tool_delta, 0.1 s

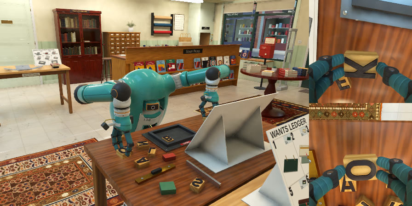R -115 449 802, 1 100 -1, -62 1 78, 45, tips 0 -31 145, 12 32 147, -12 31 147. L 302 440 1153, 0 100 -1, -65 1 76, 45, tips 0 32 145, 12 -31 146, -12 -31 146. Base. Camera 529, 1 30 95, 100 -2 0

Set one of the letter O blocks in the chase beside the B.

R443507497501500501485t500516495i500485497m500485497 L500500499500500500485t500483496i500513497m500513497
